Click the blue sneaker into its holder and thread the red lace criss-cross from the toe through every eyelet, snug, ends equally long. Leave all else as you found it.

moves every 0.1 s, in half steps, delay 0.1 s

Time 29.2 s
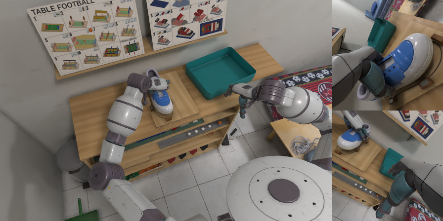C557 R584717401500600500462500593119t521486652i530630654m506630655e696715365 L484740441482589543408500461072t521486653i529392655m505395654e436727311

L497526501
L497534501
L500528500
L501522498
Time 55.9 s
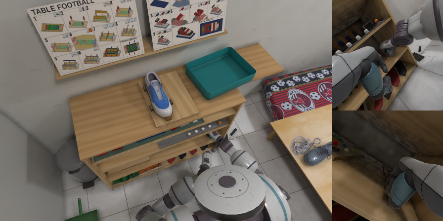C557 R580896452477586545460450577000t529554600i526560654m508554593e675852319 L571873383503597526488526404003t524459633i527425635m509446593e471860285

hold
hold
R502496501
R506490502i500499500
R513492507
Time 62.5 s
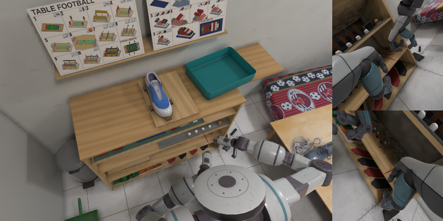C557 R605886416505599510421498561017t524530633i526580635m508554593e715794340 L571873383503597526488526404003t524459633i527425635m509446593e471860285

R495502502504488501500t500502500
R495502502504488499500t500502500
R494502504503488499500t500503500
R494502504502488501500t501500500i500499500
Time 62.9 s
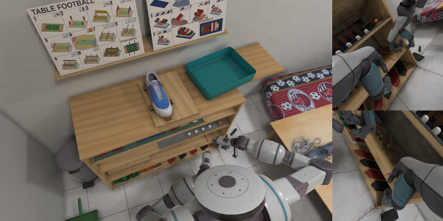C557 R604886417504599512416497554011t524535633i526578635m508554593e715793341 L571873383503597526488526404003t524459633i527425635m509446593e471860285

R494504506502488501500t501503498i501496498m500500498
R490504509504484501500t500501500i500501500m501500500
R486506516504480501500t500502499i500499499m500500499
R484508520502478501500t500501501i500502501m500500501
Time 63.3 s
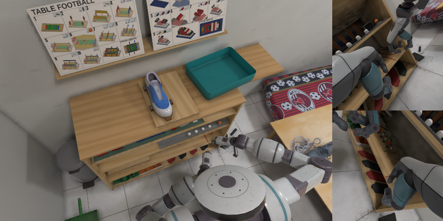C557 R602887419503599515411496545007t524538632i527576634m509554592e714793344 L571873383503597526488526404003t524459633i527425635m509446593e471860285

R481508523502476501500i500501501
R480508525504476501500
R480510525504476501500
R482510526504476501500
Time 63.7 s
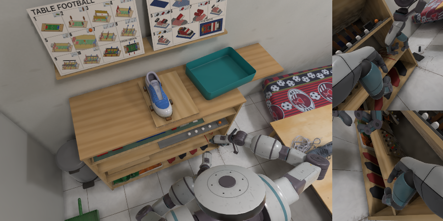C557 R598888424500599517404494529007t524539633i527578635m509554593e710795349 L571873383503597526488526404003t524459633i527425635m509446593e471860285

R482512526503476503500
R481516523501480503500
R482520521
R482524521
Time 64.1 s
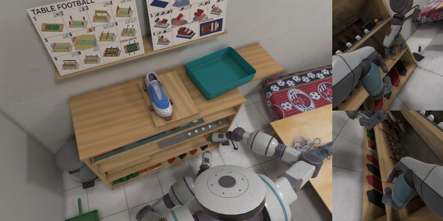C557 R594891429495598518401493513007t525539633i526578636m509554593e706800353 L571873383503597526488526404003t524459633i527425635m509446593e471860285

R482530519
R486526516
hold
hold
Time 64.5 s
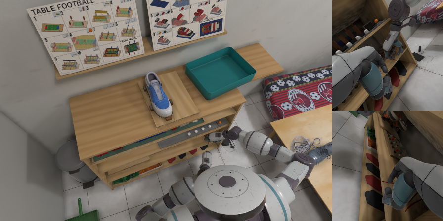C557 R591897433495598518401493512007t525539633i526578636m509554593e700808354 L571873383503597526488526404003t524459633i527425635m509446593e471860285

hold
hold
R486506497
R472510494
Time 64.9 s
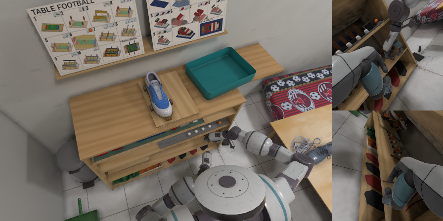C557 R591897433495598518401493512007t525539633i526578636m509554593e700808354 L571873383503597526488526404003t524459633i527425635m509446593e471860285

R468514495
R475512498
R488514498
R496514499
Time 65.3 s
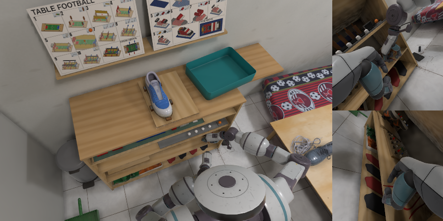C557 R585899432495598518401493512007t525539633i526578636m509554593e697812355 L571873383503597526488526404003t524459633i527425635m509446593e471860285

R501514498
R501518498
R501518498
hold
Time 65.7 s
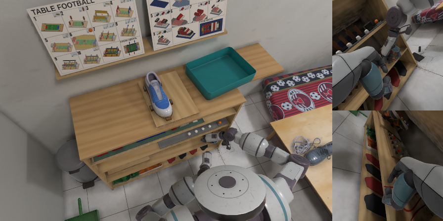C557 R584900432495598518401492512007t524539632i527578635m509554593e696813355 L571873383503597526488526404003t524459633i527425635m509446593e471860285

Rt499499502
Ri499501501
Rt500500502i500499501
Rt500503502i500496501
Rt500503501
R503518499t500503501i500496501
Rt500502501i500496501
Rt500502501i500496501
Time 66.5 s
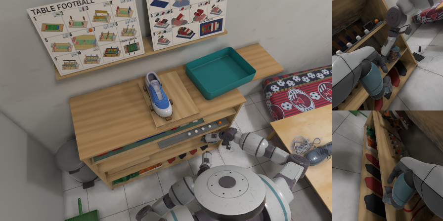C557 R584900432495598518401492512002t524542632i527575635m509554593e696813355 L571873383503597526488526404003t524459633i527425635m509446593e471860285

Rt500502501i500496501
Rt500503501i500496501
Ri500496501
Rt500503501i500496501
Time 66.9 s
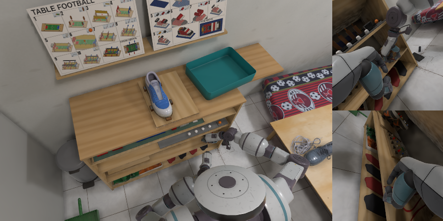C557 R584900432495598518401492512000t524544632i527571634m509554593e696813355 L571873383503597526488526404003t524459633i527425635m509446593e471860285

Rt500503501i500496501
Rt500503501
Rt500503500i500497501
Rt500503501
Rt501503501
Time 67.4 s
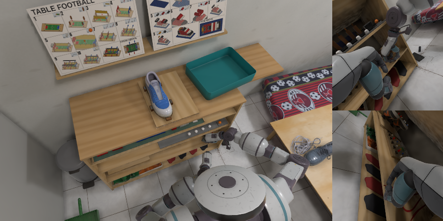C557 R584900432495598518401492512000t523548633i528566634m509554593e696813355 L571873383503597526488526404003t524459633i527425635m509446593e471860285

Rt501503501i500497501
Rt500503500
Rt500504500
Ri500497501
Rt501500500i500501501
Rt501502499i500498500m500500498
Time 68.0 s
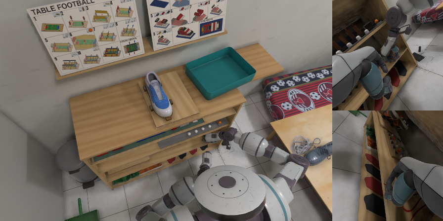C557 R584900432494598518401492512000t524551633i528566634m509554593e696813355 L571873383503597526488526404003t524459633i527425635m509446593e471860285

Rt501503498i500497499m500499496
hold
Rm500500496
Rm500500496
hold
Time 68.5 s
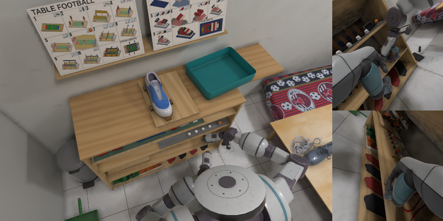C557 R584900432495598518401492512000t524550632i528566634m509554588e696813355 L571873383503597526488526404003t524459633i527425635m509446593e471860285

Rm500500496
Rt501504498i500496499m500500496
Rt502508497i501493498m500500496
R504516495t502509496i502491497m500501497
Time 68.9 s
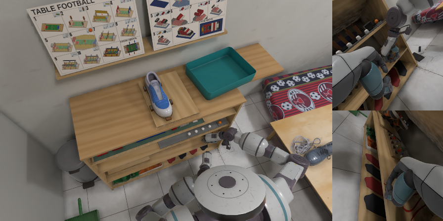C557 R584900432495598518401492512000t524550632i528566634m509554583e696813355 L571873383503597526488526404003t524459633i527425635m509446593e471860285

R505508493m500501497
R507500487t502509495m500501498
R511494476m500501498
R513488469
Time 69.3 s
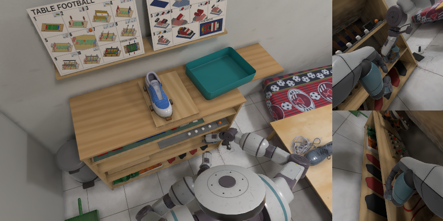C557 R585900431495598518401493512000t525551633i529565635m509555580e697812355 L571873383503597526488526404003t524459633i527425635m509446593e471860285

R515482465t501509495i500493496
R514482467t500506497i499496498
R509490480t500504498
R503496492
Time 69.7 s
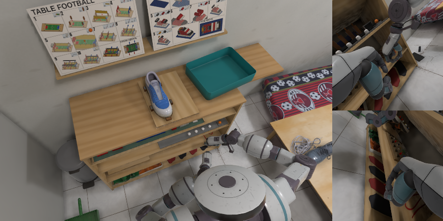C557 R588896424495598519401493512000t524550633i528565635m509556579e702807352 L571873383503597526488526404003t524459633i527425635m509446593e471860285

R500500500
hold
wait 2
R507486481 L468480495500494489500
R515470463 L434460489499490480500e446486461
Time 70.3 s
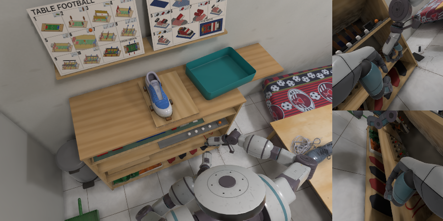C557 R588896423495598518401493512000t524550633i528565635m509556579e703806352 L571873383503597526488526404003t524459633i527425635m509446593e471860285

R518460455496502501500 L416448485498488476500e430480453
R515462463488506504500t502505497 L424450488497488478500e437480456
R514462473476512508500t502506497i501495498 L451470493499492485500e462486469
R511458481466516511500t501507496i501494497
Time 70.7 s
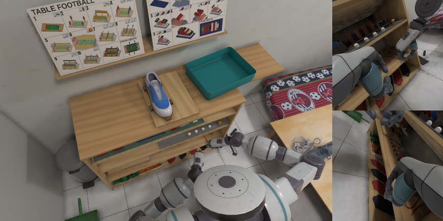C557 R591889415494599515401492514000t524550633i528565635m509556579e709798349 L557864380516595525499526403003t524459633i527425635m509446593e459857276

R510458484462518512500t502509495i502493496 L498500499
R509458486462520512500t502510495i502492496
R509458486462520512500t502511494i502491495
R510458484461520514500e510468501
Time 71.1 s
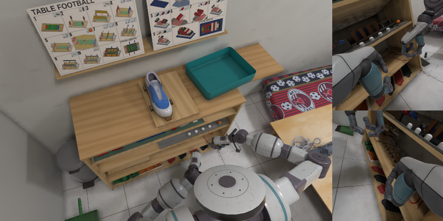C557 R593880411486599492405489529000t524551633i529565635m509556579e712790350 L554863380518595525501526403003t524459633i527424635m509446593e457856274

R511460483461520514500
R510460484462520512500
R511462483462518512500
R510462484461518514500t502508496i500492496
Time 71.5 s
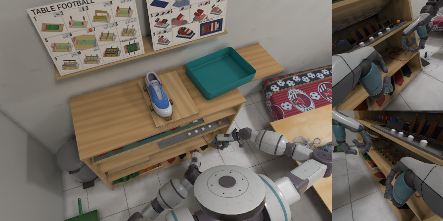C557 R594871406475591468412492546000t524551633i530565635m509556579e714784349 L554863380518595525501526403003t524459633i527424635m509446593e457856274

R511462483461520514500i499493496
R510464484464518512500i500492496
R506476489476512506500t502510495i500491495
Rt502509495i501492495
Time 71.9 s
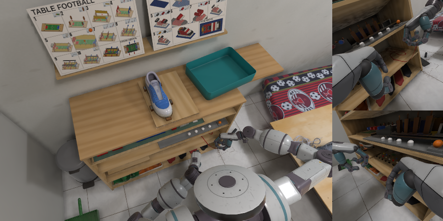C557 R596862402461577450419498559000t523551633i528565635m509556579e717778348 L554863380518595525501526403003t524459633i527424635m509446593e457856274

Rt502508496i500493496
Rt503505498i501496498
hold
hold
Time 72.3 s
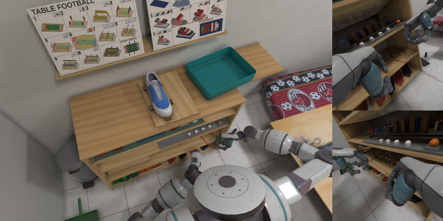C557 R596861401459575447421500561000t523551633i528565635m509556579e717777347 L554863380518595525501526403003t524459633i527424635m509446593e457856274

Rt502506497i501495497
Ri501494497
Rt502508496i501493496
Rt502507496
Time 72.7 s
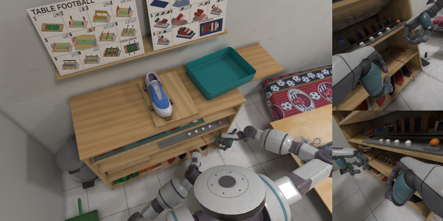C557 R596861401459575447421500561000t523551634i528565635m509556579e717777347 L554863380518595525501526403003t524459633i527424635m509446593e457856274

Rt502508496m500500501
Rt503509495i502492496
Rt502506497i501495497m500501498
Rt501501499i500499500
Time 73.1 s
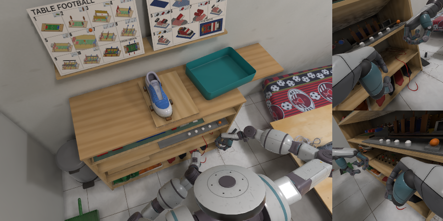C557 R596861401459575447421500561000t523551633i528565635m509556579e717777347 L554863380518595525501526403003t524459633i527424635m509446593e457856274

R500498500i500500499m500499502 L500498500
R500494500m500498505e501498496 L502494501e520508486
R500486500t501501498m500499506e501498492 L502486501e537512473
R501476498t501501499m500500504e501494490 L503476499e542506471
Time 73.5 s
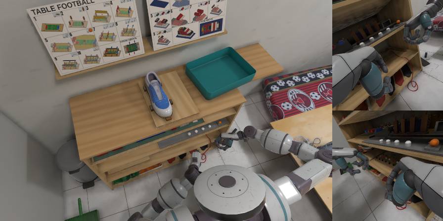C557 R596861401459575447421500561000t523550633i528566635m509555580e717777347 L554862380518595525501526403003t524459633i527424635m509446593e458857273

R501466498i500499500m500500503e502488488 L501466498e539494474
R500456500i500499500e503482486 L500458500e539486476
R499448502e503478486 L500448500e539480480
R499444502e503474486 L500444500e538476484
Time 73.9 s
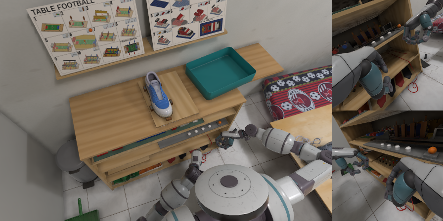C557 R596854401459575447421500561000t523550633i528566635m509555585e718774345 L554855380518595525501526403003t524459633i527424635m509446593e467856268

R500448500e501476485 L500446500e531470486
R500454500501500503500e501480485 L500454500e524464485
R500454500e499480485 L499454502e522462487
R500452500e498478487 L502454501502500501500e522460487
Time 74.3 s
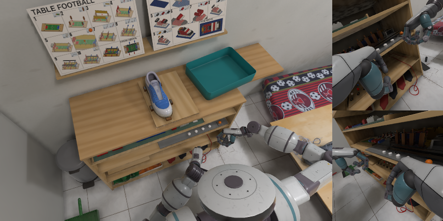C557 R596843401459575448421499561000t523550633i528566635m509555585e718769342 L554844380518595525501526403003t524459633i527424635m509446593e473850265

R500456500e496480488 L500456500e518458485
R500458500e496482488 L500458500e515458486
R499458502e496480488 L500460500e515458486
R500458500e496478488 L500460500e515456486
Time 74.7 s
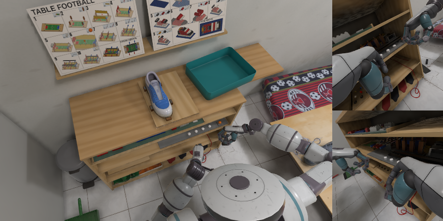C557 R596833401459574448421498561000t523550633i528566635m509555585e717765339 L554835380518595526501526404003t524459633i527424635m509446593e477841262

R500456500e496478488 L500456500e517456489
R500458500e495478490 L500456500e517456489
R499460502e493478489 L500458500e515456488
R500462500e493478489 L500460500e513454488
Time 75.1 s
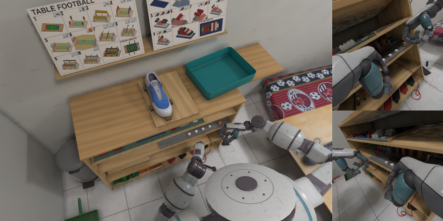C557 R596824402458574448421498561000t523550633i528566635m509555585e716760337 L554825380518595526501526404003t524459633i527424635m509446593e480832259

R500458500e493476489 L500458500e515454488
R500458500e493474489 L500460500e513454488
R500458500e493474491 L500458500e514454490
R500458500e493474491 L500458500e514456490
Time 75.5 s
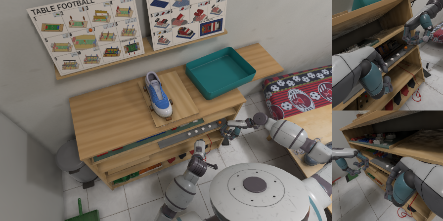C557 R596815402458574448421498561000t523550633i528566635m509555585e715755334 L554817380518595526501526404003t524459633i527424635m509446593e483822257

R500456500e494474492 L500456500e516458491
R500460500e494474492 L500460500e514458490
R500460500e493474491 L500460500e515458493
R500460500e492476493 L500460500e513458492
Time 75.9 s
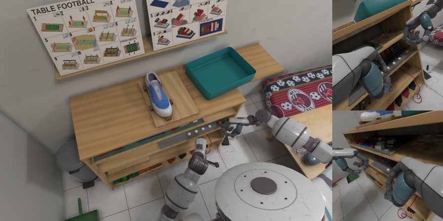C557 R596806402459574448421498561000t523550633i528566635m509555585e714749332 L554808380518595526501526404003t524459633i527424635m509446593e486814255

R500458500e492474493 L500460500e515460493
R500460500e494476494 L500462500e516462491
R500462500e492476493 L500460500e517462493
R500462500e492476493 L500460500e519462494
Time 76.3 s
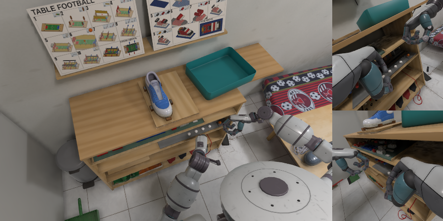C557 R596798402459575448421498561000t523550633i528566635m509555585e712744331 L554800380518595526501526404003t524459633i527424635m509446593e489805253

R500462500e492478493 L500462500e522464491
R500466500e490482492 L501468498498500499500e521466488
R500474500499500497500e488484492 L500474500e519466488
R500482500e490494492 L501482498e521478488
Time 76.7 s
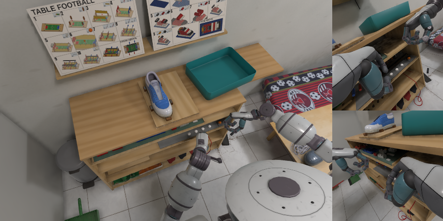C557 R596790402458574448421499561000t523550633i528566635m509555585e711740329 L554792380518595526501526403003t524459633i527424635m509446593e493798251

Re492504493 Le520494490
R501500498
hold
hold
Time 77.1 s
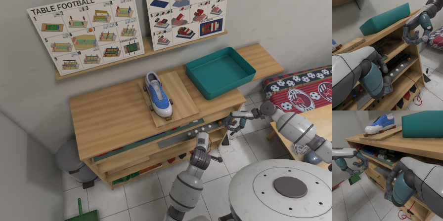C557 R596788401459575447421500561000t523550633i528566635m509555585e709740328 L554790380518595525501525403003t524459633i527424635m509446593e497795249

hold
Rt502502499i500500501
Rt515508501i498510508m500498510
Rt540522497i497554514m498509542
Rt553540485i501592498m496561568
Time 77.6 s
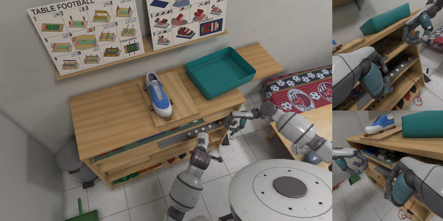C557 R596788401459575447421500561000t526551633i528569638m509554587e709740328 L554790380518595525501526403003t524459633i527424635m509446593e497795249

Rt543552471i509589481m497627536
Rt516555461i510555474m500619503
Rt495542467i509521483m502571476
Rt497520480i504505495m501517488
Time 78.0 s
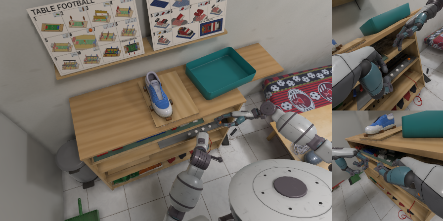C557 R596788401459575447421500561042t584604609i533668630m505664646e709740328 L554789380518595525501526403003t524459633i527424635m509446593e497795249

Rt497503499i497486513m500491506
Rt498481513i489448531m499444522
Rt484463519i490411531m500391499
Rt468449511i494412516m502390454
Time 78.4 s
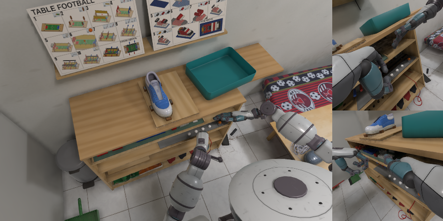C557 R596788401459575447421500561019t577620597i532656640m506664645e709740328 L554789380518595525501526403003t524459633i527424635m509446593e496795249

Rt460448498i499436499m503433443
Rt470465491m502480462
Rt482482493m501497489
Ri501494498m500499493
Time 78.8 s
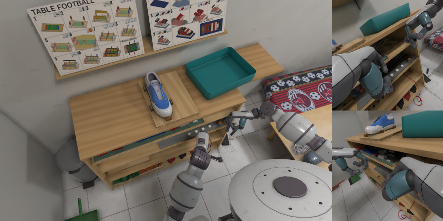C557 R596788401459575447421500561000t539560606i525565655m508555600e709740328 L554789380518595525501526403003t524459633i527424635m509446593e496795249

Rt497498498i501495499m500500495
R500504500t499498498 L500506500e490502505
R501514498i500499500e496524494 L500514500e483508507
R501524498e493538491 L500524500e488518504
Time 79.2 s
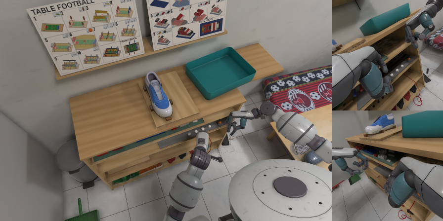C557 R596788401459575447421500561000t530555600i526559653m508555593e709740328 L554790380518595525501526403003t524459633i527424635m509446593e496795249

R500532500i500501500e494544494 L502530501e497528503
R500538500e494548498 L503538499e499538502
R500546500e494552498 L500546500e490542503
R500554500e493556495 L500554500e482540504
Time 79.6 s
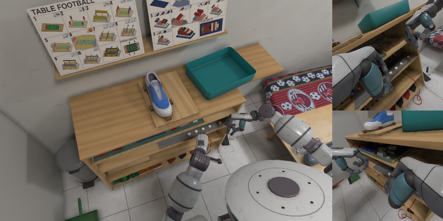C557 R596795401459575447421500561000t530554600i526560654m508555593e708749326 L554796380518595525501525403003t524459633i527424635m509446593e494801250

R500554500e492556497 L500554500498500499500e487540502
R500548500e496550499 L498548499e496542501
R500544500e498546499 L500544500e500544500
R500542500498500499500e499544502 L500542500e500546500
